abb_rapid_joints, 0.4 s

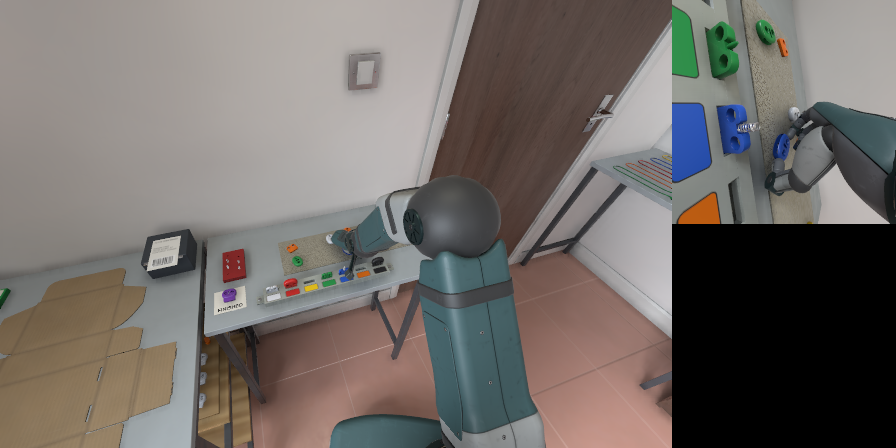R joints -22 34 113 -12 -41, 609 211 3, 38 -27 -88, 59 81 1, 21, tips 16 21 107, 17 71 107, 7 44 69. Torso joints 507. Base. Head 7 44. Camera 22 183 683, 71 9 -69, 12 -99 0
MoveAbsJ [-22.1,34.3,112.6,-12.3,-41.1], vmax, fine, tool0;
g_MoveTo 21.5;
Set_thumb [15.9,21.1,106.6];
Set_index [16.7,71.2,107.4];
Set_middle [6.6,43.9,68.8];
Set_torso [507.2];
Set_base [0.0,0.0,0.0];
Set_head [7.1,43.9];

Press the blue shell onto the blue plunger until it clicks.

MoveAbsJ [-20.1,34.4,108.8,-1.0,-8.4], vmax, fine, tool0;
g_MoveTo 17.9;
Set_thumb [16.9,23.6,105.5];
Set_index [16.8,68.3,106.8];
Set_middle [6.6,43.9,66.8];
